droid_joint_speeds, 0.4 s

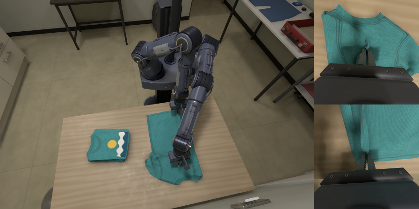R joints -50 67 -23 120 37 9 1, 314 -19 25, 0 0 -100, 0 -100 0, 6. L joints -27 93 -9 33 -19 53 37, 648 -98 26, 22 0 -98, 0 -100 0, 4. Torso joints 579. Base. Camera 803 -265 969, -51 11 -85, 19 98 1

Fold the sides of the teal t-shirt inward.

[0.16, -0.08, 0.02, 0.10, -0.07, -0.09, -0.10, 0.59, -0.14, 0.02, -0.09, 0.07, -0.06, -0.17, 0.20, 0.59, 0.000, 0.000, 0.000, 0.000]
